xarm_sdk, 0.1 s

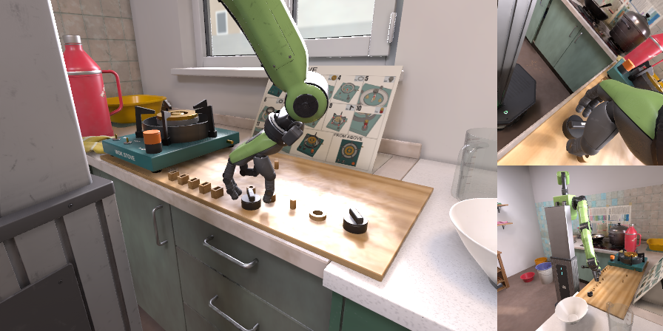R -194 -394 839, 2 -11 -99, 99 16 0, 50, tips 15 14 124, 23 79 125, 6 79 126, -10 40 66. Base. Camera -475 49 1097, 51 -79 -35, -85 -53 -2
arm.set_servo_cartesian([-194.2, -394.5, 838.5, 179.8, 6.6, 99.2])
arm.set_gripper_position(442)
arm.move_thumb(15.1, 14.2, 124.3)
arm.move_index(23.5, 79.2, 125.1)
arm.move_middle(6.1, 79.1, 125.6)
arm.move_ring(-10.2, 40.4, 65.7)
base.move(0.0, 0.0, 0.0)

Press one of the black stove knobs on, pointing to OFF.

arm.set_servo_cartesian([-193.8, -393.3, 830.9, 180.1, 6.6, 97.3])
arm.set_gripper_position(354)
arm.move_thumb(15.1, 18.6, 124.3)
arm.move_index(23.5, 74.7, 125.1)
arm.move_middle(6.1, 73.2, 125.6)
arm.move_ring(-10.3, 40.8, 65.4)
